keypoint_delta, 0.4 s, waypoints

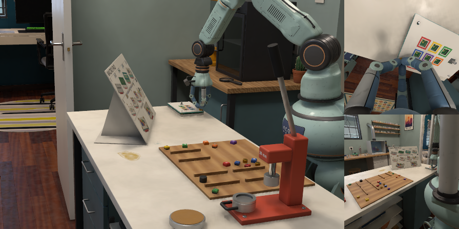R 139 548 2172, 0 100 0, -18 0 98, 4, tips 0 -10 146, 10 2 145, -8 6 145. Base. Camera 590, 1 26 96, 100 -2 0

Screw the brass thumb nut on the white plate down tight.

R500513500477500502526500494t500500500i499504502m499499502 B500500500
